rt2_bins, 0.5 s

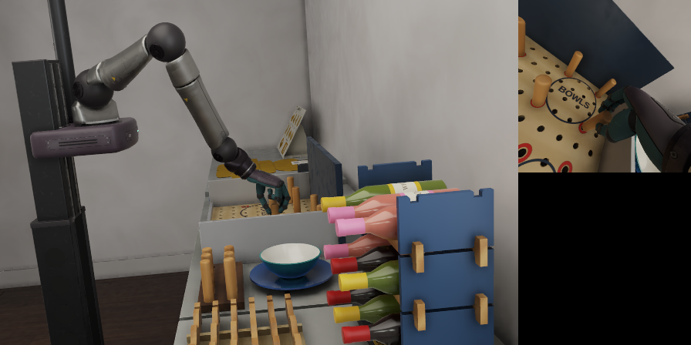R 566 -77 131, 10 0 -100, 100 2 10, 18, tips 15 30 124, 23 63 125, 6 63 125, -10 43 56, -22 42 51. Base. Camera 497 -1664 556, 2 98 -19, 100 -4 -8

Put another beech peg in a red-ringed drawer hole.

0 128 129 123 128 128 128 248 128 128 128 128 128 128 128 128 128 128 128 128 128 128 128 128 128 128
